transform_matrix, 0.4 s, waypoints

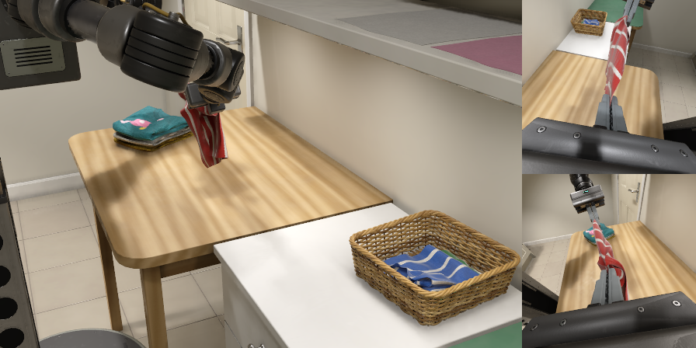R 394 -208 292, 14 88 -46, 99 -10 11, 2. L 396 34 272, 11 -77 -63, -99 -5 -11, 2. Camera -36 -1467 691, 37 83 -40, 91 -42 -2
right matrix: -0.053 0.989 0.137 0.394 0.466 -0.097 0.879 -0.208 0.883 0.110 -0.456 0.292; gripper: 0.002
left matrix: -0.054 -0.993 0.108 0.396 -0.642 -0.049 -0.765 0.034 0.765 -0.111 -0.635 0.272; gripper: 0.002

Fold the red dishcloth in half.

right matrix: -0.052 0.989 0.138 0.394 0.466 -0.098 0.879 -0.209 0.883 0.111 -0.456 0.292; gripper: 0.000
left matrix: -0.053 -0.993 0.108 0.395 -0.642 -0.049 -0.765 0.035 0.764 -0.110 -0.635 0.272; gripper: 0.000
